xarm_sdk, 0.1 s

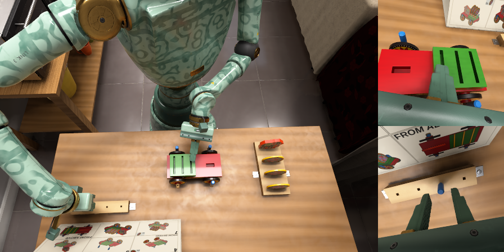R 311 -555 86, 0 0 -100, -55 -84 0, 34. L 373 -169 90, 57 -56 -60, -70 -72 0, 0. Base. Camera 558 -325 885, -34 25 -91, 56 83 1
right.set_servo_cartesian([310.6, -554.5, 85.9, -179.9, 0.2, -33.2])
right.set_gripper_position(262)
left.set_servo_cartesian([372.6, -169.0, 90.1, 179.9, -53.0, -44.2])
left.set_gripper_position(0)
base.move(0.0, 0.0, 0.0)

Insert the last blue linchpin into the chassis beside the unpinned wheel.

right.set_servo_cartesian([312.9, -555.3, 78.4, -180.0, 0.2, -33.2])
left.set_servo_cartesian([373.0, -167.3, 79.9, 180.1, -51.5, -44.3])
base.move(0.1, 0.0, 0.0)
